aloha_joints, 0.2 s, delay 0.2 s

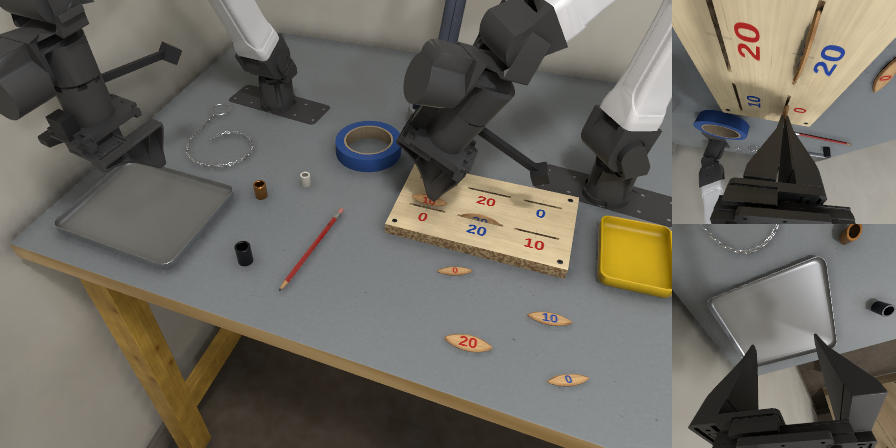R joints 1 26 74 82 90 3, 397 -295 115, -3 -1 -100, 5 100 -1, 75. L joints 47 -12 133 35 73 -34, 226 86 48, 5 -48 -88, 99 11 0, 3. Camera 793 268 568, -61 -38 -70, -49 87 -5
[0.813, -0.208, 2.328, 0.612, 1.272, -0.588, 0.03, 0.010, 0.456, 1.290, 1.424, 1.576, 0.058, 1.00]

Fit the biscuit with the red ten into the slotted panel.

[0.651, -0.396, 2.369, 0.782, 1.218, -0.753, 0.00, 0.010, 0.456, 1.290, 1.424, 1.576, 0.058, 1.00]
